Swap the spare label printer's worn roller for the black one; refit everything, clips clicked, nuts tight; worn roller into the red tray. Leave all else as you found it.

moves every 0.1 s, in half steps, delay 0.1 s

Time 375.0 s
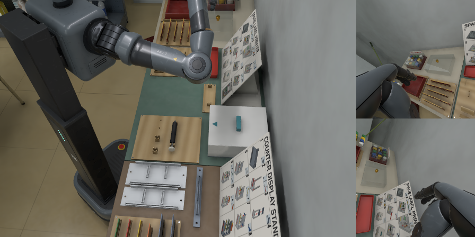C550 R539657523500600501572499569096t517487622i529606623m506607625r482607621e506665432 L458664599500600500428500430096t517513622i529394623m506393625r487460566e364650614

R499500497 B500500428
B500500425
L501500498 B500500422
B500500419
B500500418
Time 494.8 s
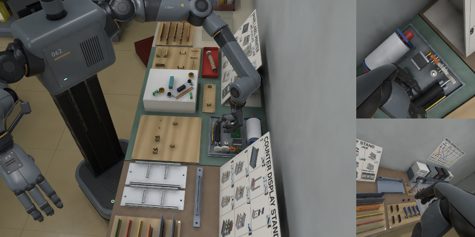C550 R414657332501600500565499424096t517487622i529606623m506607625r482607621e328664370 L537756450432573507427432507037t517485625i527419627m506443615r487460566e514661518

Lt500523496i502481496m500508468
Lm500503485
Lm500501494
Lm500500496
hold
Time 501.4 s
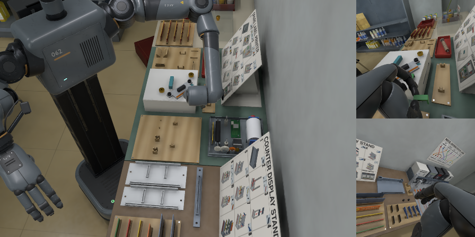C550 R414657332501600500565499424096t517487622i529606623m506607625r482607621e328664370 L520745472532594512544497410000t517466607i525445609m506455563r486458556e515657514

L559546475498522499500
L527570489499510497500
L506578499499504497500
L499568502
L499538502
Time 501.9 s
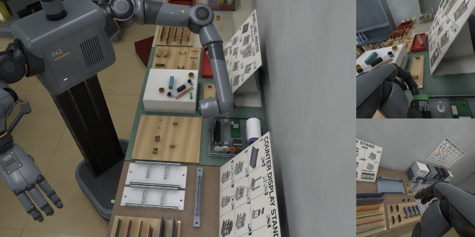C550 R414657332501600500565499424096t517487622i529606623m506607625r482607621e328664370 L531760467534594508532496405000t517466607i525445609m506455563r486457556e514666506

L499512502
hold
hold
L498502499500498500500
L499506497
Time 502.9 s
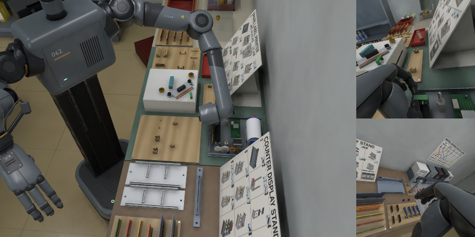C550 R414657332501600500565499424096t517487622i529606623m506607625r482607621e328664370 L531765467534594508533496406000t517466607i525445609m506455563r486457556e514668505

L500510500
L500506500
hold
hold
hold
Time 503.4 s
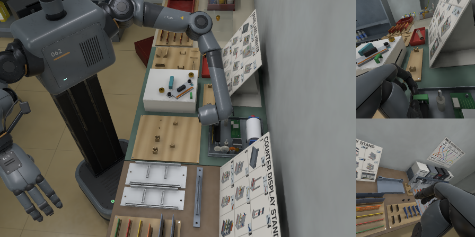C550 R414657332501600500565499424096t517487622i529606623m506607625r482607621e328664370 L531766467534594508533496406000t517466607i525445609m506455563r486457556e514669505

L502502501t501497499i500504498
L500500500t500500501i500501500
L500500500t500501500i500499500
Lt500502500i500498500
L500500500t500503500i500498500
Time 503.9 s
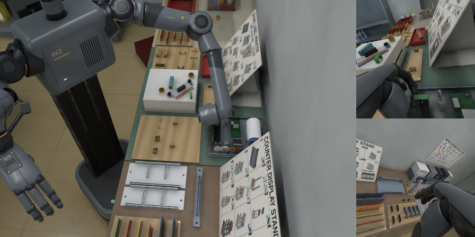C550 R414657332501600500565499424096t517487622i529606623m506607625r482607621e328664370 L531766467534594508533496406000t517466607i525444609m506455563r486457556e514669505

Lt500503500i500497500
Lt500509502i501491500m500501504r500501504
Lt500510502m500500506r500502506
Lt500510502m500500506r500502507
Lt500507501m500500506r500501505
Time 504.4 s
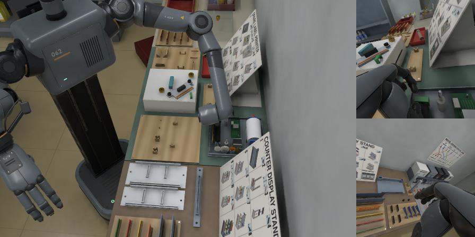C550 R414657333501600500565499424096t517487622i529606623m506607625r482607621e328664370 L531766467534594508533496406012t517474607i526435609m506456568r487459561e514668505

Lm500500505r500500504
Lm500501504
Lt500502500r500500502
hold
L503500499m500500501
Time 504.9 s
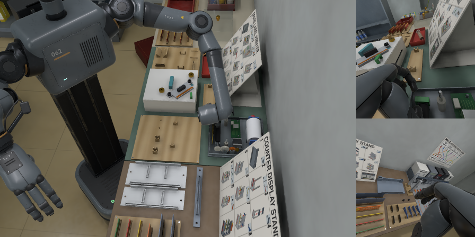C550 R414657332501600500565499424096t517487622i529606623m506607625r482607621e328664370 L531766467534594508533496406015t517477607i526434609m506457574r487460566e514668505

L503490499t500501500
L502480501500502500500
L510480517502516501500t500497500
L520486531504532501500t500495501
L519496525504526501500
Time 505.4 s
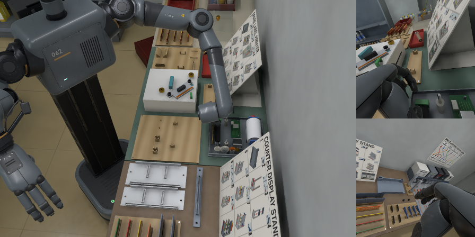C550 R414657332501600500565499424096t517487622i529606623m506607625r482607621e328664370 L533763469534594506525497403015t517477607i526434609m506456575r487460567e515664509

L508504510502510501500
L502508501
L500510500
L500514500
L499518502
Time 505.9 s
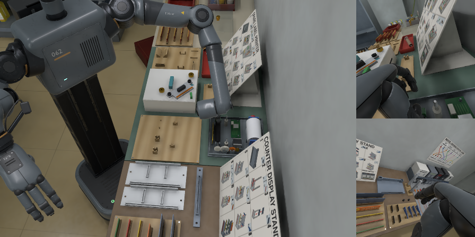C550 R414657332501600500565499424096t517487622i529606623m506607625r482607621e328664370 L534764471534594504517498401012t517474608i526434609m506456575r487460567e514665509

L499526504
L501534506t499501501
L503532507
Lt497502503
L503526509t496502505
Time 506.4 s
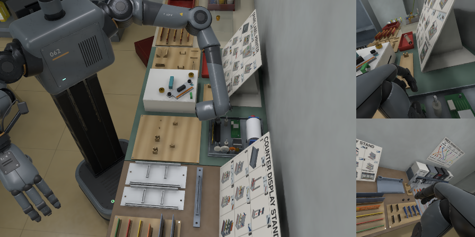C550 R413657332501600500565499424096t517487622i529606623m506607625r482607621e328664370 L534766470535594502517496401010t520471603i526434609m506456575r487460567e514666508

Lt495503506
Lt495504507i500502500
L501512506t497504505i500501500
L500496500t498501504i500503499m500500499r500500499
L501486496t498496501i499506497m500500497r500500497
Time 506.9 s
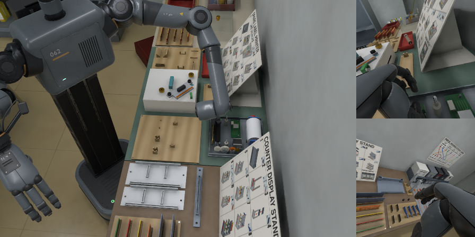C550 R414657332501600500565499424096t517487622i529606623m506607625r482607621e328664370 L534765471535594502517496401009t520472605i526435609m506456575r487460567e514665509

L499480494t499494499i500507497
L490484486t500494498i500506498m500500497r500500497
L480496476t499502501i500496502m500500502r500500503
R497500501 L483508479t499504502m500500503r500500503
L495514489
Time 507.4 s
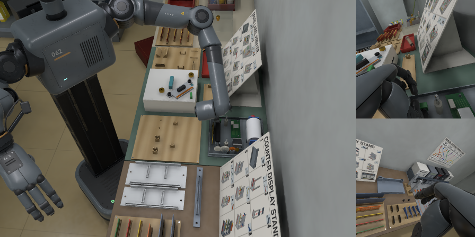C550 R414657332501600500565499424096t517487622i529606623m506607625r482607621e328664370 L531763467534594504517498401003t518468606i525439607m506457573r487460565e514666506

L502514501
R502500501 L501512503
L499508502
hold
hold
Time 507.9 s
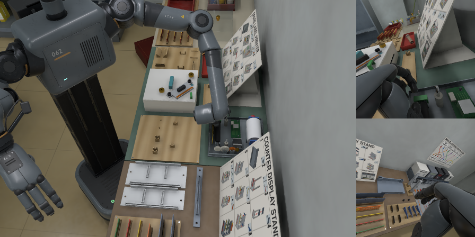C550 R414657333501600500565499424096t517487622i529606623m506607625r482607621e328664370 L531766467534594504517498401007t517471607i525436608m506456575r487460566e514667505

hold
Lt500498500i500501500
Lt500495500i499504500
hold
Li499504500
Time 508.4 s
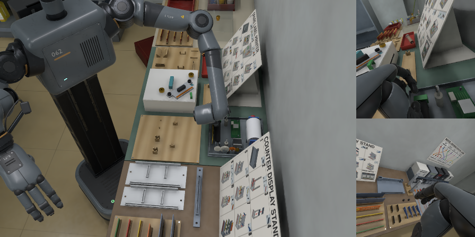C550 R414657332501600500565499424096t517487622i529606623m506607625r482607621e328664370 L531766466534594504517498401002t517467607i525439609m506456575r487460566e514667505

Li499504500
Lt500499500i499504500
Lt500498500i500505500
Lt500497500i500499500
Lt500496500
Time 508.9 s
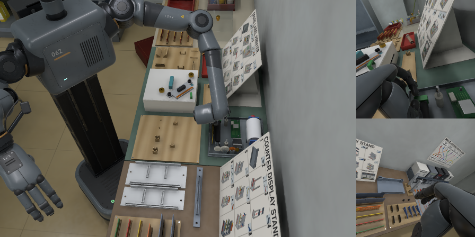C550 R414657333501600500565499424096t517487622i529606623m506607625r482607621e328664370 L531765467534594504517498401000t517464608i525443609m506456575r487460566e514667505

Lt500501500i500502499
Lt501499499i500505499m500500499r500500499
Li499506498m500500497r500500497
Lt501497499
L501498498t501496498m500500497r500500497
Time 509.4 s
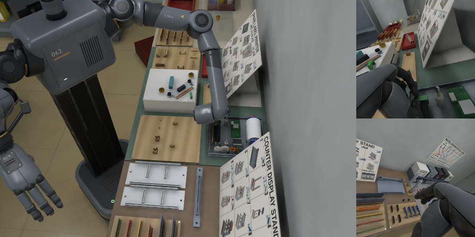C550 R414657333501600500565499424096t517487622i529606623m506607625r482607621e328664370 L531765467534594504517498401000t517464608i525444609m506456572r487460564e514667505

L501496498i500505497m500500497r500500497
L501492498m500500497r500500497
L501488498t501495497i500506496m500500497r500500497
L498486499i500507496m500500497r500500497
L497486501t500497499m500500497
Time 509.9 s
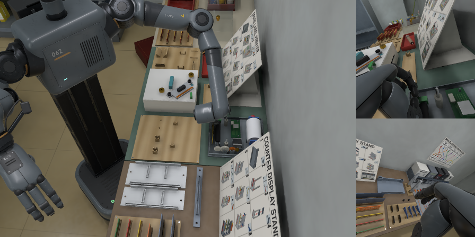C550 R414657332501600500565499424096t517487622i529606623m506607625r482607621e328664370 L531763466534594504517498401000t518461605i524448606m506456568r487460559e514666506

L500490500i500503500m500500497r500499498
Lt499500502i500501502m500500508r500500508
Lt500498502i500501502
Lt500497501
L499498502t501500500i500501500
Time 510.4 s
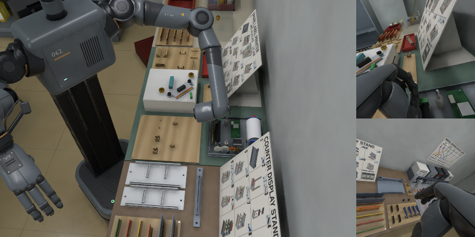C550 R414657332501600500565499424096t517487622i529606623m506607625r482607621e328664370 L531762466534594504517498401000t517460608i524449609m506456574r487460566e514665506

L499478502t500503500i500498500
L500450500t500508500i501492500
L500424500500496500500t500511500i501487500
L497410501500490500500i501489500
L491432506500460500500
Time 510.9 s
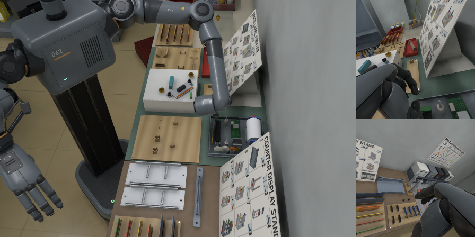C550 R414657332501600500565499424096t517487622i529606623m506607625r482607621e328664370 L531747467534594505520498402007t517471608i525437609m506456575r487460567e515657511

L483468515500422500500
L473492525500400500500t500501500i500499500e498514510
L464500534500392500500e496508531
L454502546499390497500
L443502558499388497500
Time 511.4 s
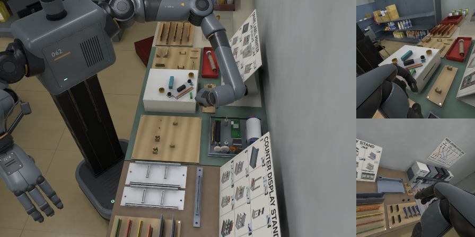C550 R415657332501600500565499424096t517487622i529606623m506607625r482607621e328664370 L522743475520594529588497452010t517473608i526435609m506456575r487460567e514658518

L432500570498390499500
L425502577500394500500
L438508564500416500500
L459518542500446500500
L479518520499472502500
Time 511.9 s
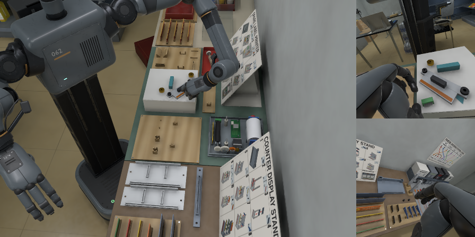C550 R414657333501600500565499424096t517487622i529606623m506607625r482607621e328664370 L506745491494594535595495531011t517473608i526435609m506456575r487460567e507648542

L494510505499490502500
hold
L499500502
L499500502i500501500
L499518502500498500500t500499500
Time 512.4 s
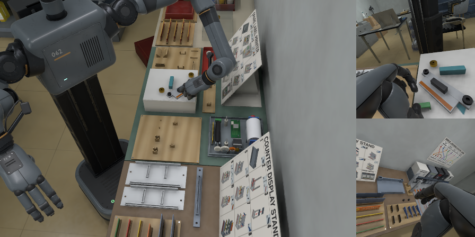C550 R414657332501600500565499424096t517487622i529606623m506607625r482607621e328664370 L505746492492594534594496535011t517473608i526435609m506456575r487460567e506648542

L500540500500496500500
L503544499500496500500
L503536499
L500522500
hold
